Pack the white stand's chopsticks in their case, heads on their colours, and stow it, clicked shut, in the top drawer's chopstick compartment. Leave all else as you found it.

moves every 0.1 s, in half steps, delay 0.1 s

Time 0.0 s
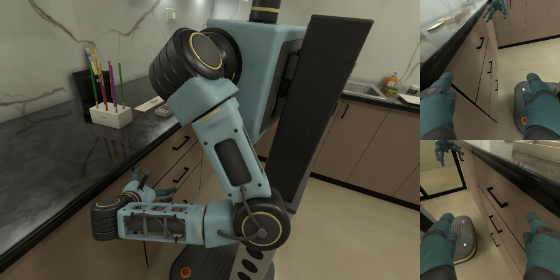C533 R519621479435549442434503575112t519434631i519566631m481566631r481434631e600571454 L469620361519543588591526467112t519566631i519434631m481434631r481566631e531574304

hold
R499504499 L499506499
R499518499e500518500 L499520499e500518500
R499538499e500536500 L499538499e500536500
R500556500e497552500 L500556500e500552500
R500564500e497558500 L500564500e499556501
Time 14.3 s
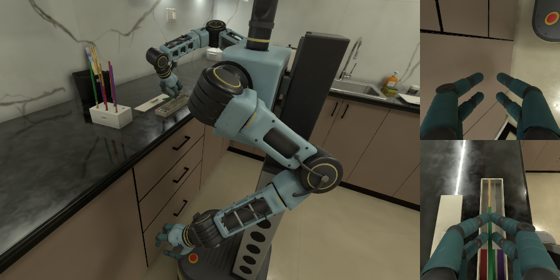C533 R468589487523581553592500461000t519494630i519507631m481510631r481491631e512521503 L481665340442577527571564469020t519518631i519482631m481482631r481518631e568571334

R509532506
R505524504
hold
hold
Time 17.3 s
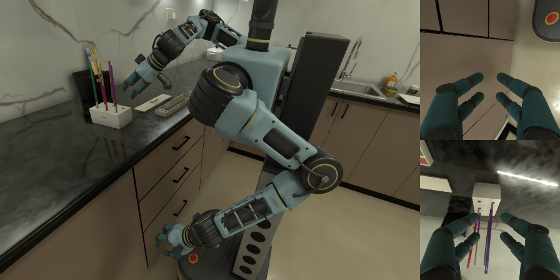C533 R439566425434574516481504402033t519475631i519525631m481525631r481475631e502513486 L481665340442577527571564469020t519518631i519482631m481482631r481518631e568571334

hold
hold
hold
R491512505497500502500t500505500i500494500m500495500r500505500
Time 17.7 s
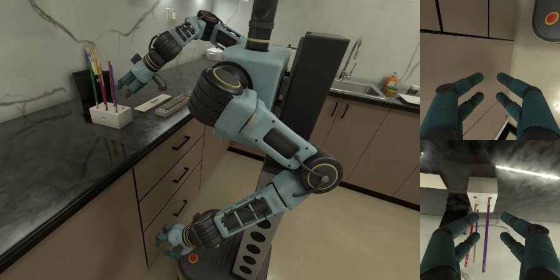C533 R435565423431571516478501403033t519475631i519525631m481525631r481475631e501514484 L481665340442577527571564469020t519518631i519482631m481482631r481518631e568571334

R481524512493500504500
R465536519490500504500t500505500m500495500r500505500
R455540523489500505500t500505500i500494500m500495500r500505500e499528517
R452532521t500505500i500494500m500495500r500505500e496524509
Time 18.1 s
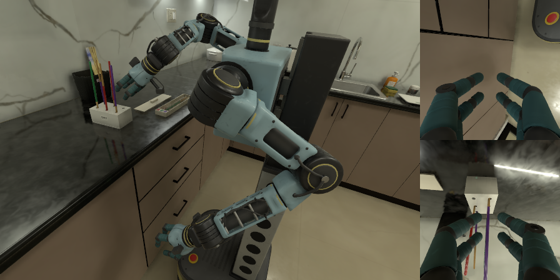C533 R433568424430570514478498403024t519480631i519520631m481521631r481479631e500516486 L481665340442577527571564469020t519518631i519482631m481482631r481518631e568571334

R457520515495500503500t500505500i500494500m500495500r500505500e497514502
R473510510t500505500i500494500m500495500r500505500
R486502504t500505500i500494500m500495500r500505500
Rt500505500i500494500m500495500r500505500
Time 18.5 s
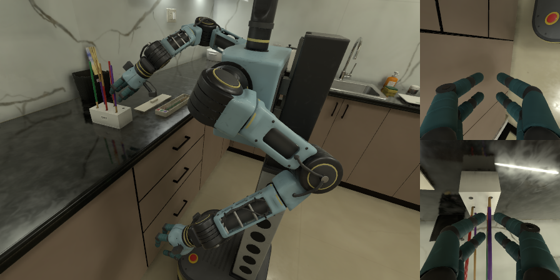C533 R425573427429570512478494403010t519486631i519513631m481515631r481485631e500519486 L481665340442577527571564469020t519518631i519482631m481482631r481518631e568571334

Rt500505500i500494500m500495500r500505500
Rt500505500i500494500m500495500r500505500
Rt500505500m500495500r500505500
Rt500501499i500498499m500499499r500501499
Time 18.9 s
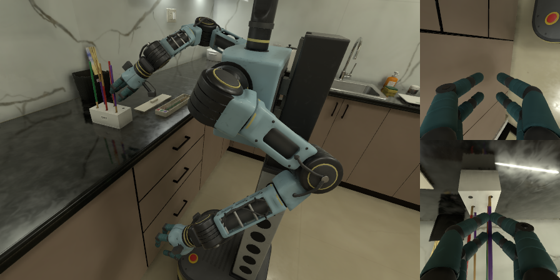C533 R424573427429570512478494403000t519492631i519507632m481510631r481490631e500519486 L481665340442577527571564469020t519518631i519482631m481482631r481518631e569571334

Rt500503498i500494497m500494497r500506497
Rt500502498m500495497r500505497
Rm500495498r500505498
hold
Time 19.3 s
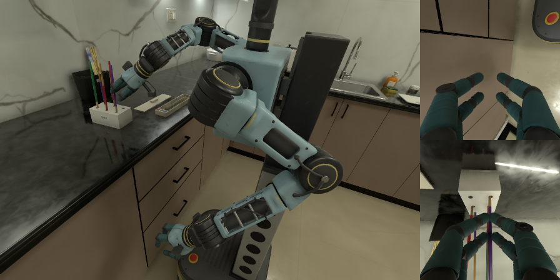C533 R424573427429570512478494403000t519492630i519505631m481509631r481490631e500519486 L481665340442577527571564469020t519518631i519482631m481482631r481518631e569571334

Ri500496498
R503486501
R504464502
R505436504
R505410504
R514398515502496496500
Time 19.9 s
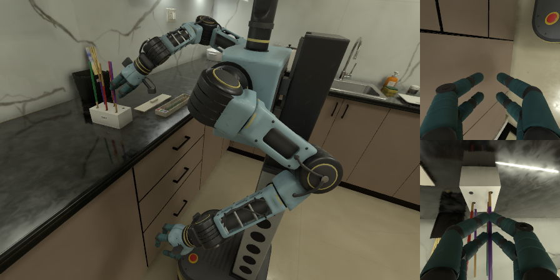C533 R425568428429570512478494403000t519492630i519505631m481510631r481490631e501517487 L481665340442577527571564469020t519518631i519482631m481482631r481518631e569571334

R532398532506488487500
R558424560515476472500e556464552
R584466587525460454500e568478568
R599510606533446440500t500502499e569496573
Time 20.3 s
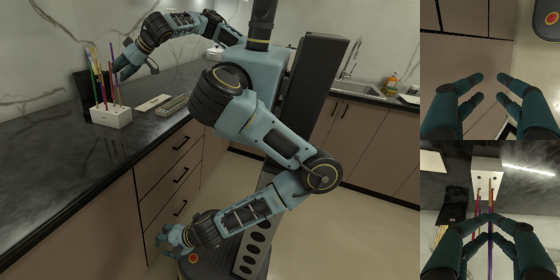C533 R428553432433573510482498402000t519492630i519505631m481510631r481490631e506511491 L481665340442577527571564469020t519518631i519482631m481482631r481518631e568571334

R602542611537438430500
R596564610539436426500
R591576606540434424500
R587584602541434423500
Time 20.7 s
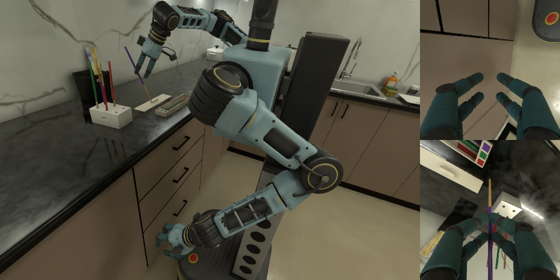C533 R444557449458590509516517403000t519492630i519505631m481510631r481490631e516512502 L481665340442577527571564469020t519518631i519482631m481482631r481518631e568571334

R584586601541434423500
R581588600542436424500i500497498e498522508
R580588599542436424500e492520503
R576586592541438425500e487520498
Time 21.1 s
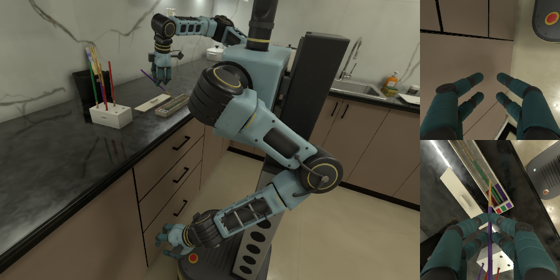C533 R458571465491597521557522421000t519492630i519505631m481510631r481490631e518517506 L481665340442577527571564469020t519518631i519482631m481482631r481518631e568571334

R570582583538440429500e483512492
R560572571533450440500e483502487
R548558555527460453500e485498488
R535538537518472468500
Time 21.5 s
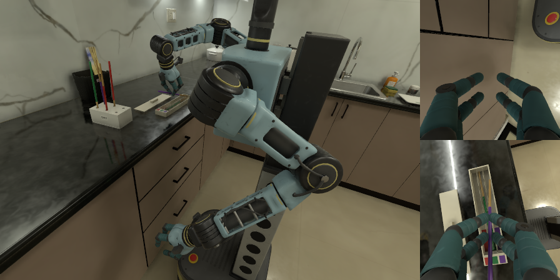C533 R468582478515590540583511445000t519493630i519506630m481510631r481490631e517519505 L481665340442577527571564469020t519518631i519482631m481482631r481518631e568571334

R520520521
hold
hold
R502500499
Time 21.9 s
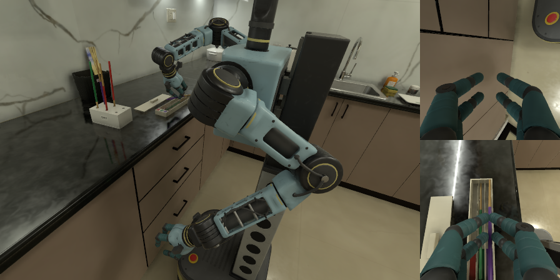C533 R474588485523583551591500459000t519493630i519506630m481510631r481490631e515519504 L481665340442577527571564469020t519518631i519482631m481482631r481518631e568571334

hold
R502502499
R501512502503500501500
R502524503
R503532505
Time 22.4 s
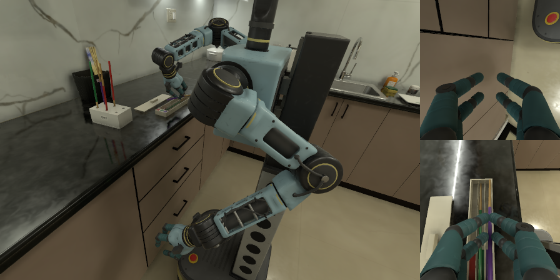C533 R474589485523582552591500459000t519493630i519506630m481510631r481490631e515519504 L481665340442577527571564469020t519518631i519482631m481482631r481518631e568571334

R503532505502500499500
R502524503
R503512501
hold
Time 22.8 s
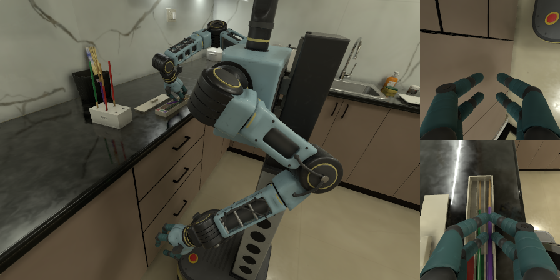C533 R474594486524582553591500459000t519493630i519506630m481510631r481490631e514522504 L481665340442577527571564469020t519518631i519482631m481482631r481518631e568571334

hold
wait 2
R501500502t500499500i500499499m500497499r500503499
Rt500492501i500507501m500505500r500496500
R501498502t500485501i500517501m500513500r500488500
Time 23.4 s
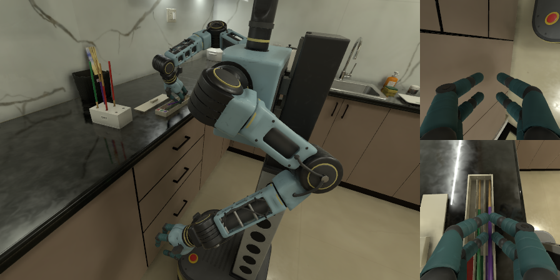C533 R474595486524581553591500459000t519492630i519506630m481510631r481490631e514522504 L481665340442577527571564469020t519518631i519482631m481482631r481518631e568571334

R503492501t500484501i500519501m500515500r500485500
R502474499501500502500t500489500
R499452494500502504500i500507500
R485432476493514519500
